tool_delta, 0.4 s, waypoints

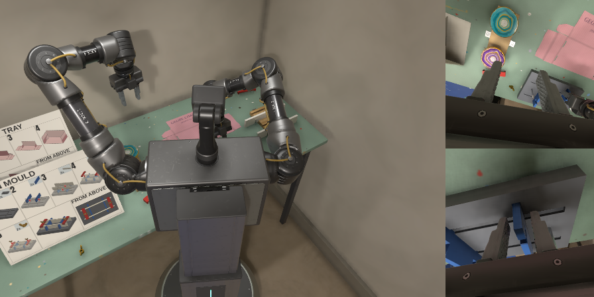R 34 1143 1027, 18 94 -30, 85 0 53, 30. L -324 856 1001, 0 100 0, 75 0 66, 50. Base. Camera 1197, 3 75 66, 100 -3 0

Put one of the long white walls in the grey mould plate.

R499505457499501498500 L500500500 B500500500
